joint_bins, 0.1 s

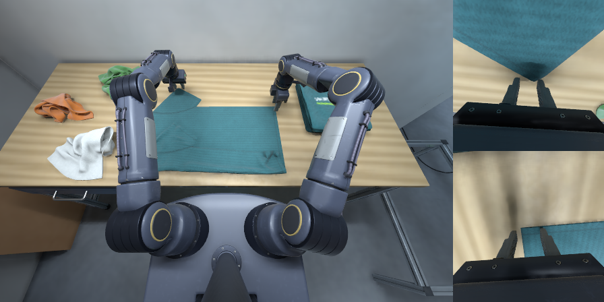R joints 12 61 17 58 -39 66 -76, 629 -243 831, 0 0 -100, -100 0 0, 43. L joints 1 71 -10 38 -11 49 -1, 755 252 833, 35 0 -94, 0 100 0, 32. Torso joints 498. Base. Head 0 63. Camera 38 0 1492, 45 0 -89, 0 -100 0

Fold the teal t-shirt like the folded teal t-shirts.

127 128 128 129 128 127 129 99 129 129 128 126 128 129 127 74 128 128 128 128 128 128
